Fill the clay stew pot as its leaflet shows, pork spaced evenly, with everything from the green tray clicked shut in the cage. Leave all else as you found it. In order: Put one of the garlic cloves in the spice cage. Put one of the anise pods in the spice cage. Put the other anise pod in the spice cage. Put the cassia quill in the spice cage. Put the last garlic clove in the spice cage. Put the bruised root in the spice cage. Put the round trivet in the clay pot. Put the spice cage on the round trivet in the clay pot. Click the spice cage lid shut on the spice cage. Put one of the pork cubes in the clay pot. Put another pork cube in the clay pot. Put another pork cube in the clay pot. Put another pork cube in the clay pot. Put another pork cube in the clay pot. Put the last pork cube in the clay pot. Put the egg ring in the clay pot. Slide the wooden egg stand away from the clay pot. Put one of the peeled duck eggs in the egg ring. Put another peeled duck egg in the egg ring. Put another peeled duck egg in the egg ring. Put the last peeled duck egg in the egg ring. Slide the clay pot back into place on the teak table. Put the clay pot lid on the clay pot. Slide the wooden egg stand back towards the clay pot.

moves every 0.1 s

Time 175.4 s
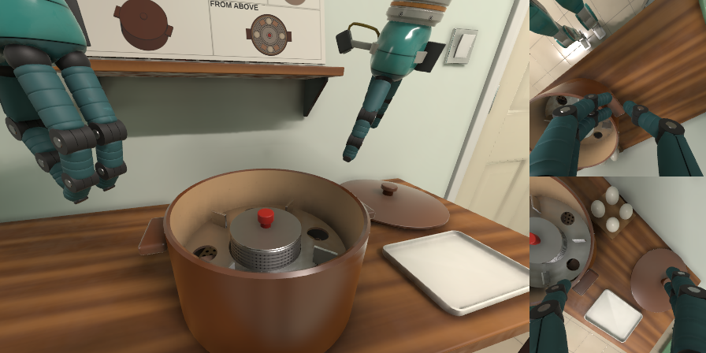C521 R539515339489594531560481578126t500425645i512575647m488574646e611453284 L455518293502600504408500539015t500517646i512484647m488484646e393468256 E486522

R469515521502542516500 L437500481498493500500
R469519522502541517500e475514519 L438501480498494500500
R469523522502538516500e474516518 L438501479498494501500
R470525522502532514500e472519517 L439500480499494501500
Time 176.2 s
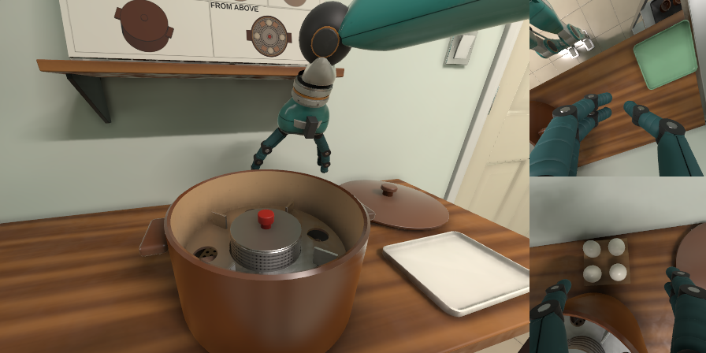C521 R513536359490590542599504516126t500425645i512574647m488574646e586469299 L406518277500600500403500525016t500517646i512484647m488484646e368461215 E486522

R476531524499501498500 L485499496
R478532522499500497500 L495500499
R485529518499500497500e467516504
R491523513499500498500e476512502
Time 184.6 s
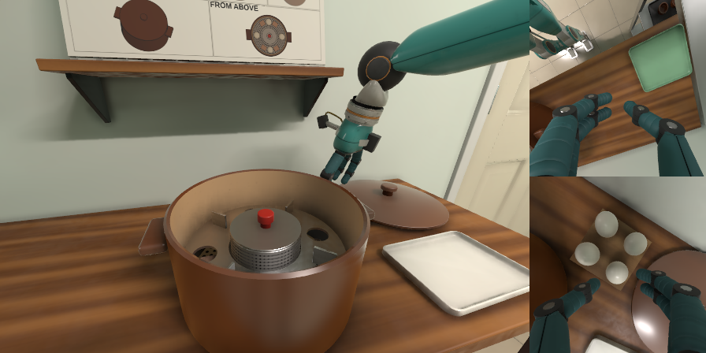C521 R539546360486596525569491572053t500467645i512533646m488540647e598472295 L404517277501600500403501525016t500517646i512484647m488484646e367460212 E486522

R497527505
R498523504
R498517503
R499509502
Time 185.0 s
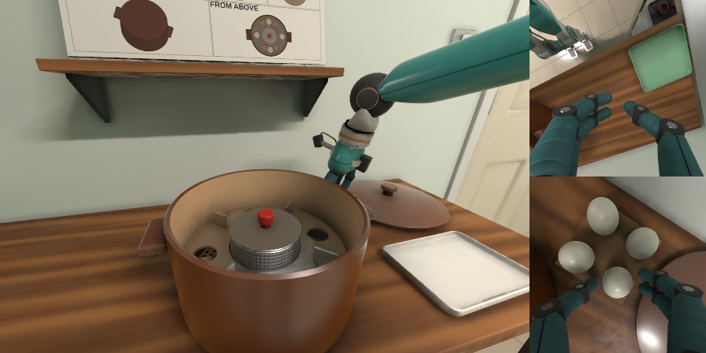C521 R538557362486596525569491572057t500463645i512536646m488537647e595478296 L404518277501600500403501525016t500517646i512484647m488484646e367460212 E486522

hold
hold
Rt500502500i500498500m500497500
Rt500505500i500495500m500495500
Rm500495500
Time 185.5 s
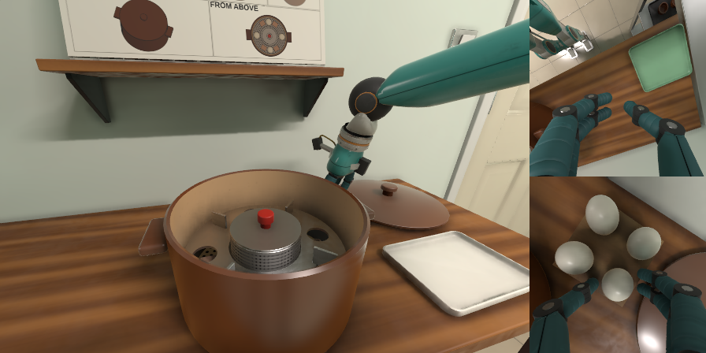C521 R538558362486596525569491572051t500466645i512534646m488534647e595478296 L404518277501600500403501525016t500517646i512484647m488484646e368460212 E486522

Rt500505500i500495500m500495500
Rt500505500i500495500m500495500
Rt500505500i500495500m500494500
Rt500505500i500496500m500494500
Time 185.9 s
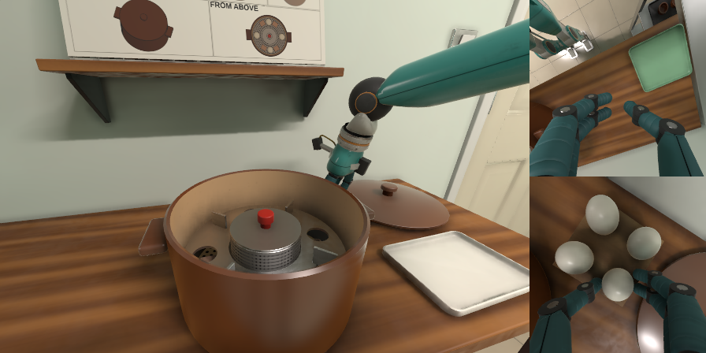C521 R538558362486596525569491572040t500471645i512528646m488528647e595478296 L404518277501600500403501525016t500517646i512484647m488484646e367460212 E486522

R500500500t500499500i500496500m500494500
Rt500499500i500496500m500494500
Ri500496500m500499500
Ri500499500
Rt500504499i500499500m500497499
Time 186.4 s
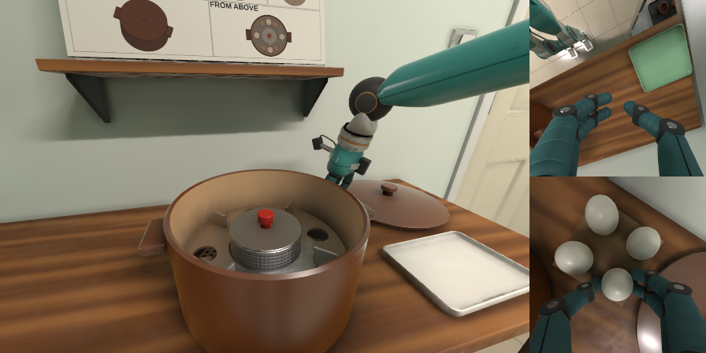C521 R538558362486596525569491572038t500470646i512525647m488525647e595478296 L404518277501600500403501525016t500517646i512484647m488484646e367460212 E486522

Rt500506499i500498500m500495499
Rt500504499
Rt500504499i500497499
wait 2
R500488500
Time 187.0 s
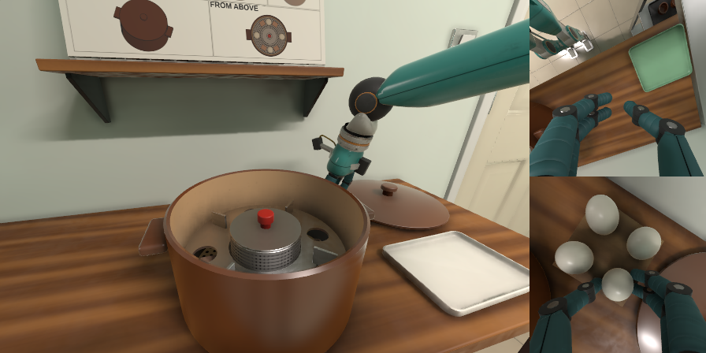C521 R538558362486596525569491572036t500471645i512525646m488524647e595478296 L404518277501600500403501525016t500517646i512484647m488484646e367460212 E486522

R499473498500499500500
R496457492500497500500
R492449483499495499500t500505499i500497499m500495498e510470496
R488445476499490499500i500496499e510468495
